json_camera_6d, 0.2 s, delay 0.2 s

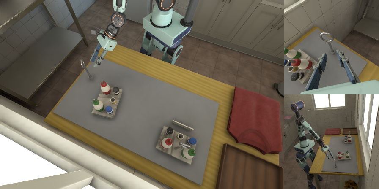R -281 -199 811, -60 62 51, -51 -78 36, 40. Base. Camera 803, 2 -43 -90
{"arm": {"position": [-0.281, -0.199, 0.811], "rotation": [-0.620, 0.042, -0.783, -0.509, -0.781, 0.362], "gripper": 0.040}, "base": [0.000, 0.000, 0.000]}

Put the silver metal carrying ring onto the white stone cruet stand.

{"arm": {"position": [-0.283, -0.196, 0.813], "rotation": [-0.620, 0.041, -0.783, -0.509, -0.781, 0.362], "gripper": 0.040}, "base": [0.000, 0.000, 0.000]}
